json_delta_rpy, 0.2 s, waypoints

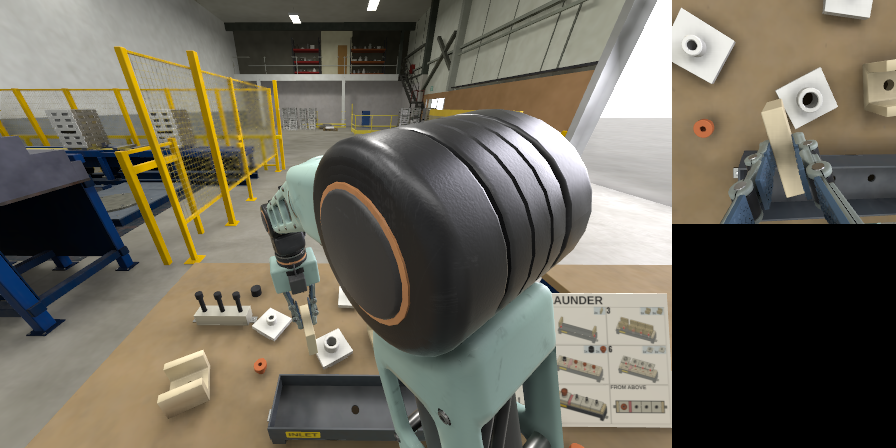R 399 210 186, 0 -10 -99, 29 -95 10, 22. Base. Camera 12 135 651, 89 0 -46, 0 -100 0

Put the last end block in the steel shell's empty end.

{"arm": {"position": {"x": -52.0, "y": 20.0, "z": 8.0}, "rotation": {"roll": 1.4, "pitch": 1.1, "yaw": -9.5}, "grip": 0.08}, "base": {"forward": 0.6, "left": 0.6, "turn_left": 0.0}}
